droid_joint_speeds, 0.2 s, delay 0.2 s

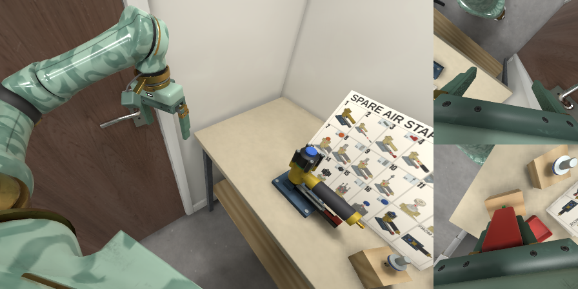R joints 95 91 -99 133 -127 99 -102, 311 -381 159, -1 0 -100, 91 42 -1, 42. L joints 67 67 -46 123 145 -141 107, 383 327 254, 0 0 -100, 0 100 0, 110. Torso joints 354. Base. Camera 130 39 570, 60 33 -73, 49 -87 0

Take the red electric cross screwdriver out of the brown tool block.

[0.23, 0.01, 0.36, 0.01, 0.12, 0.57, -0.27, 0.71, 0.01, -0.01, -0.01, 0.00, 0.00, 0.00, 0.01, 0.00, 0.000, 0.000, 0.000, 0.00]
